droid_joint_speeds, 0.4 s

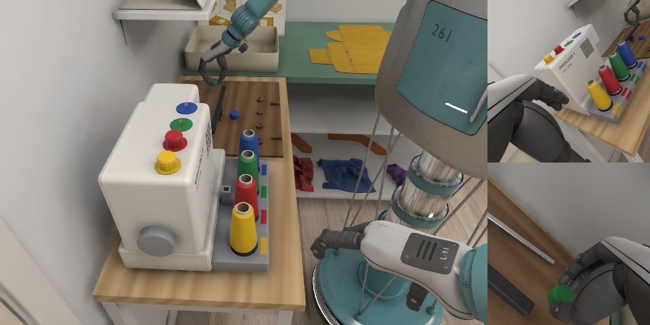R joints 15 83 -53 80 43 -19 63, 372 -627 71, 0 -1 -100, 88 -47 0, 22, tips 15 28 124, 22 65 125, 4 65 125. L joints 46 50 -36 89 98 -67 -37, 496 236 254, -4 -27 -96, -52 83 -21, 96, tips 15 12 123, 21 -106 124, 4 -106 125. Torso joints 408. Base. Camera 722 368 624, -31 -68 -66, -91 42 0

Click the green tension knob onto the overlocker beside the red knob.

[0.02, 0.27, 0.16, 0.87, -0.36, -0.55, 0.52, 0.92, 0.000, 0.010, -0.003, 0.000, -0.012, -0.005, -0.001, -0.006, 0.001, 0.00, 0.00, 0.00, 0.00, 0.00, 0.00, 0.00, 0.00, 0.000, 0.000, 0.000, 0.000, 0.000, 0.000, 0.000, 0.000, 0.000, 0.000, 0.000, 0.000, 0.000]
